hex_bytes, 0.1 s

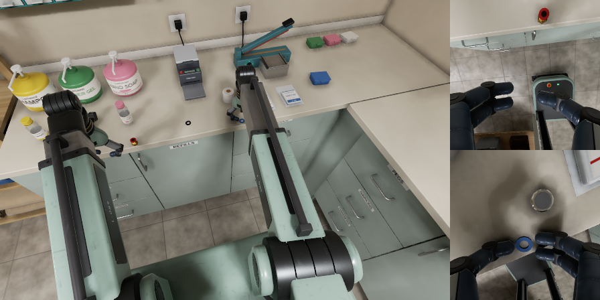R 76 746 664, 2 100 0, 99 -2 -15, 26, tips 0 -22 130, 12 21 130, -12 21 130. L -387 613 394, -5 100 7, 99 5 9, 30, tips 0 24 129, 12 -23 130, -12 -23 131. Camera 746, 0 83 56, 100 0 0

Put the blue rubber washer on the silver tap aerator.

800800800800800800D7280084D7F18007B67FD8007B67FD800800800800800800C28800800800800800800800800800
